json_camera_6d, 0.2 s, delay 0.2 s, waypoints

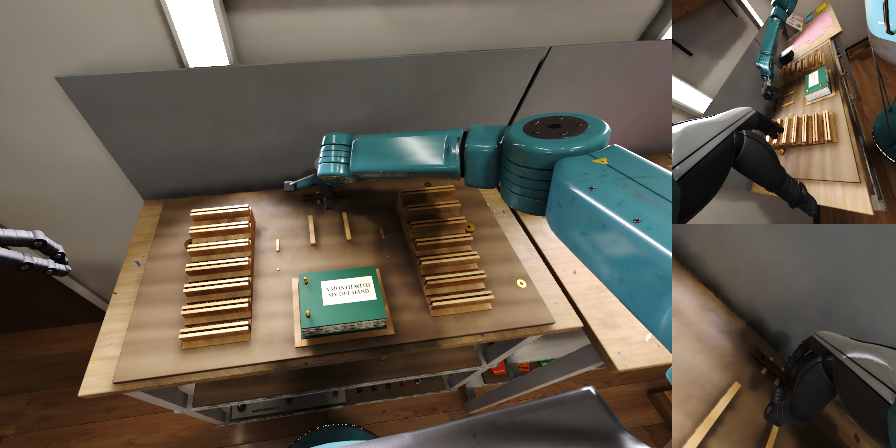R -22 -64 711, 0 62 79, -13 -78 61, 19, tips 17 22 106, 17 70 107, 6 44 74. L -385 81 352, 0 62 79, -75 52 -41, 96, tips 15 12 123, 21 -106 124, 4 -106 125. Base. Head -12 52. Camera 1383, 0 -62 -79
{"right": {"position": [-0.022, -0.064, 0.711], "rotation": [-0.992, 0.104, -0.076, -0.129, -0.778, 0.615], "gripper": 0.019, "thumb": [0.017, 0.022, 0.106], "index": [0.017, 0.070, 0.107], "middle": [0.006, 0.044, 0.074]}, "left": {"position": [-0.385, 0.081, 0.352], "rotation": [0.661, 0.592, -0.461, -0.750, 0.520, -0.407], "gripper": 0.096, "thumb": [0.015, 0.012, 0.123], "index": [0.021, -0.106, 0.124], "middle": [0.004, -0.106, 0.125]}, "base": [0.000, 0.000, 0.000], "head": [-0.206, 0.907]}

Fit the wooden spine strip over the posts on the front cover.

{"right": {"position": [-0.027, -0.073, 0.754], "rotation": [-0.992, 0.103, -0.078, -0.129, -0.781, 0.611], "gripper": 0.016, "thumb": [0.017, 0.024, 0.107], "index": [0.017, 0.070, 0.107], "middle": [0.006, 0.044, 0.074]}, "left": {"position": [-0.385, 0.081, 0.353], "rotation": [0.661, 0.592, -0.461, -0.750, 0.521, -0.407], "gripper": 0.096, "thumb": [0.015, 0.012, 0.123], "index": [0.021, -0.106, 0.124], "middle": [0.004, -0.106, 0.125]}, "base": [0.000, 0.000, 0.000], "head": [-0.208, 0.906]}
